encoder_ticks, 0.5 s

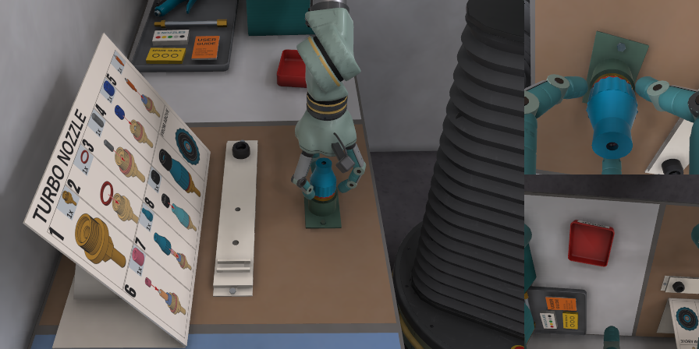R joints 109 1 -88 84 -110 116 136, 446 81 1057, 0 0 -100, 0 100 0, 142, tips 0 -82 147, 71 41 147, -71 41 147. L joints 110 -3 125 122 73 61 -58, 338 434 843, 0 0 -100, 33 95 0, 49, tips 0 32 146, 28 -17 146, -29 -16 147. Torso joints 321. Base. Camera 79 1107 1526, 36 -64 -68, -89 -46 -4
3287,2058,1052,3007,795,3366,3596,142,0,-82,147,71,41,147,-71,41,147,3299,2012,3466,3441,2880,2738,1386,49,0,32,146,28,-17,146,-29,-16,147,321,0,0,2048

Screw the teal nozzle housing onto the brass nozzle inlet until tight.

3287,2058,1052,3007,795,3367,3595,142,0,-82,147,71,41,147,-71,41,147,3227,1969,3386,3442,2870,2870,2100,49,0,33,146,28,-17,146,-29,-16,147,320,0,0,2048
